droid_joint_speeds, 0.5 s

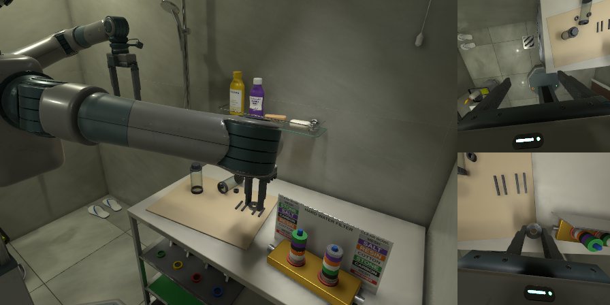R joints 77 74 -94 104 82 -74 38, 511 -507 145, 0 1 -100, -12 -99 -1, 40. L joints 105 31 -81 116 -71 99 -93, 490 103 445, 0 0 -100, 0 -100 0, 128. Torso joints 820. Base. Camera -158 -860 678, 75 52 -41, 57 -82 1

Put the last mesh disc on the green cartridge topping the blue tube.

[0.03, 0.26, 0.14, -0.30, 0.16, -0.12, -0.59, 0.71, 0.00, 0.00, 0.00, 0.00, 0.00, 0.00, 0.00, 0.00, 0.000, 0.000, 0.000, 0.000]
